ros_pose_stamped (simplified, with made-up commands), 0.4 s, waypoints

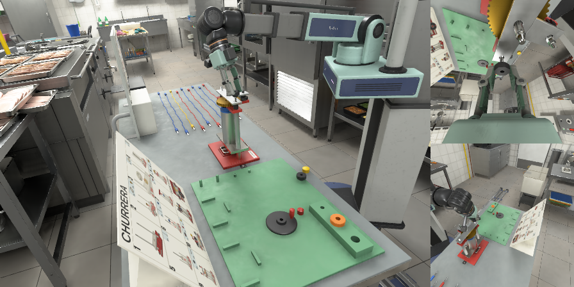R 509 417 288, -33 24 -91, -61 -79 1, 29. Base. Camera 372 1265 568, 22 -84 -49, -97 -20 -9
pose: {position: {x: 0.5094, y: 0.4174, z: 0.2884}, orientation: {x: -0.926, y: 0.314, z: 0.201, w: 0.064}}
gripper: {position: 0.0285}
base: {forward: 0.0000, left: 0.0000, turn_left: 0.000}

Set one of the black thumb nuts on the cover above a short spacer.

pose: {position: {x: 0.5094, y: 0.4177, z: 0.2764}, orientation: {x: -0.925, y: 0.314, z: 0.203, w: 0.066}}
gripper: {position: 0.0000}
base: {forward: -0.0001, left: 0.0004, turn_left: 0.000}
